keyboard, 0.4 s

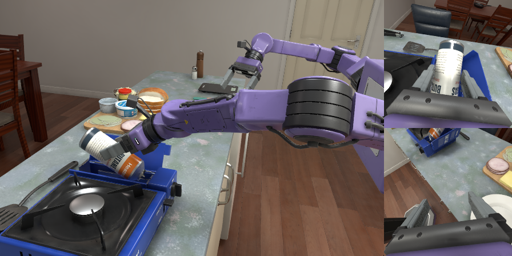R 172 313 1112, -49 72 -49, -73 -3 68, 94. L -186 380 731, -81 53 25, 29 0 96, 64. Camera 522, 2 39 92, 100 -5 0

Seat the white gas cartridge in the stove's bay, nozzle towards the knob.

L> d5 f28 w2 e1 x10
